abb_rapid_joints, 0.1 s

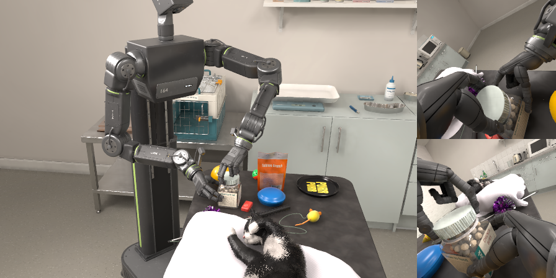R joints -6 12 -31 102 -47 -35 133, 500 -64 43, 67 61 -42, 68 -74 0, 69, tips 13 -3 105, 20 79 106, 6 78 106, -8 36 47, -18 35 43. L joints 85 16 -112 78 111 -34 -34, 521 -46 103, 0 1 -100, -13 99 1, 59, tips 12 -1 105, 20 -74 105, 5 -73 105, -8 -34 49, -18 -33 44. Torso joints 837. Camera 1471 -836 783, -74 55 -40, 60 80 -1
T_ROB_R: MoveAbsJ [-5.9,11.7,-31.1,101.8,-46.7,-35.5,133.0], vmax, fine, tool0;
T_ROB_R: g_MoveTo 69.4;
T_ROB_R: Set_thumb [13.2,-3.3,104.7];
T_ROB_R: Set_index [20.0,79.0,105.8];
T_ROB_R: Set_middle [5.5,78.4,105.6];
T_ROB_R: Set_ring [-8.2,36.3,47.3];
T_ROB_R: Set_little [-18.4,35.1,43.0];
T_ROB_L: MoveAbsJ [84.8,16.5,-111.7,77.9,110.9,-33.6,-34.1], vmax, fine, tool0;
T_ROB_L: g_MoveTo 59.4;
T_ROB_L: Set_thumb [12.3,-1.4,104.7];
T_ROB_L: Set_index [20.1,-73.8,105.3];
T_ROB_L: Set_middle [5.0,-73.1,104.9];
T_ROB_L: Set_ring [-7.8,-33.7,49.4];
T_ROB_L: Set_little [-17.6,-33.3,44.3];
Set_torso [836.6];

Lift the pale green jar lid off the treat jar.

T_ROB_R: MoveAbsJ [-5.9,11.5,-31.1,101.6,-47.0,-35.4,133.2], vmax, fine, tool0;
T_ROB_R: g_MoveTo 54.0;
T_ROB_R: Set_thumb [14.1,27.8,104.7];
T_ROB_R: Set_index [18.8,61.9,106.5];
T_ROB_R: Set_middle [4.5,59.4,102.4];
T_ROB_R: Set_ring [-8.3,35.6,47.0];
T_ROB_R: Set_little [-17.9,34.4,43.8];
T_ROB_L: MoveAbsJ [95.7,12.8,-128.3,85.8,96.8,-16.9,4.7], vmax, fine, tool0;
T_ROB_L: g_MoveTo 44.6;
T_ROB_L: Set_thumb [14.9,-35.1,100.7];
T_ROB_L: Set_index [18.3,-57.2,104.3];
T_ROB_L: Set_middle [4.8,-55.4,101.1];
T_ROB_L: Set_ring [-8.3,-34.2,48.5];
T_ROB_L: Set_little [-17.5,-33.8,43.9];
Set_torso [837.4];
